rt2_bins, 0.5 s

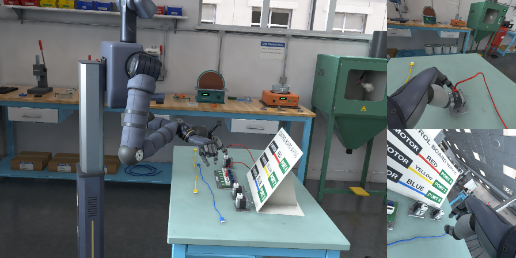R 361 -268 153, 17 -44 -88, 61 -65 45, 9, tips 15 29 125, 16 64 126, 6 44 74, -10 40 66, -21 39 60. L 595 60 82, 65 -20 -73, -34 -94 -5, 1, tips 17 -38 124, 15 -61 126, 7 -45 63, -10 -43 56, -22 -41 51. Base. Camera -301 -1654 679, 37 90 -24, 93 -37 6

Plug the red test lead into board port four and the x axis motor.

0 128 128 128 128 128 128 230 128 128 128 128 128 128 128 128 128 128 128 128 128 128 128 129 128 123 134 127 130 255 128 128 128 128 128 128 128 128 128 128 128 128 128 128 128 128 128 128
